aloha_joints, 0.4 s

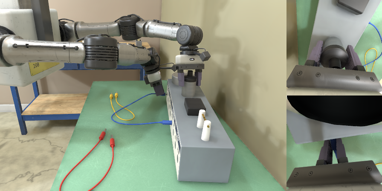R joints 91 -3 -103 75 74 -71 75, 569 126 882, 34 4 -94, 14 -99 0, 14. L joints 97 1 -100 43 109 -75 -32, 694 -25 987, 9 -25 -97, -95 -32 -1, 52. Torso joints 260. Base. Camera 660 -810 1253, -16 91 -39, 98 18 1
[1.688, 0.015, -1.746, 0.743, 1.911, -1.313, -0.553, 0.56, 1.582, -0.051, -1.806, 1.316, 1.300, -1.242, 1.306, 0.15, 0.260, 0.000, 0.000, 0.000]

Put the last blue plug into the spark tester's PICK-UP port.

[1.685, 0.027, -1.757, 0.778, 1.903, -1.297, -0.490, 0.45, 1.576, -0.066, -1.798, 1.256, 1.296, -1.229, 1.267, 0.00, 0.260, 0.000, 0.000, 0.000]
